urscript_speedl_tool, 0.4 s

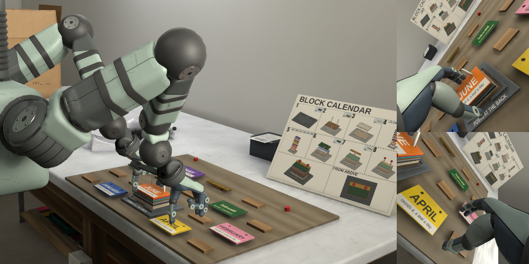R -11 498 1157, 1 100 0, 79 -1 62, 66, tips 12 0 104, 20 78 105, 6 79 105, -8 34 55. L -119 493 1338, 0 100 2, -79 1 -62, 66, tips 13 0 105, 20 -79 105, 5 -79 105, -8 -34 56. Base. Camera 566, 1 25 97, 100 -4 0

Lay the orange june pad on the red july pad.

speedl(in_tool([0.000, 0.000, 0.000, 0.00, 0.00, 0.00]), a=5) # right
rq_move(46) # right
set_thumb([0.000, 0.000, 0.000]) # right
set_index([0.000, 0.000, 0.000]) # right
set_middle([0.000, 0.000, 0.000]) # right
set_ring([0.000, 0.000, 0.000]) # right
speedl(in_tool([-0.003, 0.003, 0.017, 0.00, 0.00, 0.00]), a=5) # left
rq_move(45) # left
set_thumb([0.000, 0.000, 0.000]) # left
set_index([0.000, 0.000, 0.000]) # left
set_middle([0.000, 0.000, 0.000]) # left
set_ring([0.000, 0.000, 0.000]) # left
set_base([0.000, 0.000, 0.000])
